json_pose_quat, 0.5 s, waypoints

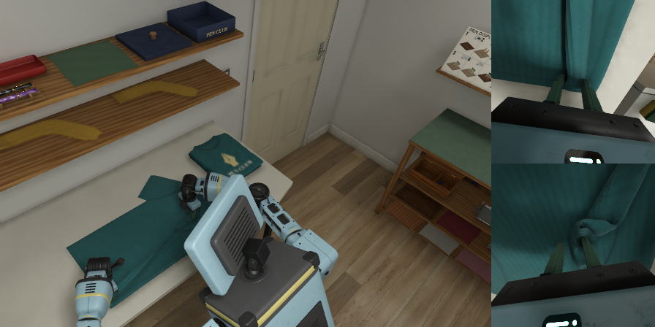R 656 -149 25, 0 1 -100, -100 4 0, 33. L 557 337 23, -1 0 -100, -100 5 1, 33. Base. Camera -223 520 1456, 46 -55 -70, -71 -70 8
{"right": {"position": [0.656, -0.149, 0.025], "rotation": [0.002, -0.693, 0.721, 0.004], "gripper": 0.033}, "left": {"position": [0.557, 0.337, 0.023], "rotation": [0.001, 0.691, -0.723, -0.003], "gripper": 0.033}, "base": [0.000, 0.000, 0.000]}

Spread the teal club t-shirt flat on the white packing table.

{"right": {"position": [0.750, -0.151, 0.037], "rotation": [0.136, -0.683, 0.705, -0.134]}, "left": {"position": [0.638, 0.333, 0.037], "rotation": [-0.132, 0.678, -0.710, 0.140]}}
